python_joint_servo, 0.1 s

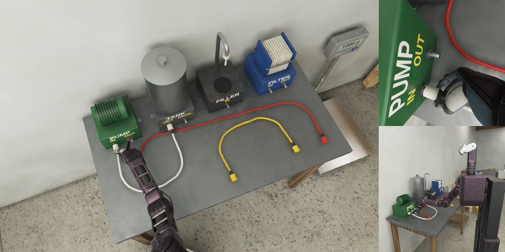R joints 29 13 7 63 21 -63 127, 625 -276 46, 82 42 -39, -20 -43 -88, 15, tips 10 24 103, 20 54 105, 0 48 104, -9 36 47, -18 35 43. Torso joints 801. Base. Camera -16 -206 1488, 31 -26 -91, -69 -73 -3
arm.servo_j([0.498, 0.234, 0.124, 1.097, 0.360, -1.092, 2.214])
arm.gripper.move(0.015)
arm.move_thumb(0.010, 0.024, 0.103)
arm.move_index(0.020, 0.054, 0.105)
arm.move_middle(0.000, 0.048, 0.104)
arm.move_ring(-0.009, 0.036, 0.047)
arm.move_little(-0.018, 0.035, 0.043)
torso.move(0.801)
base.move(0.000, 0.000, 0.000)

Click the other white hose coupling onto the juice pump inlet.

arm.servo_j([0.538, 0.236, 0.122, 1.038, 0.356, -1.074, 2.211])
arm.gripper.move(0.000)
arm.move_thumb(0.018, 0.057, 0.088)
arm.move_index(0.017, 0.034, 0.097)
arm.move_middle(0.004, 0.034, 0.097)
arm.move_little(-0.018, 0.034, 0.043)
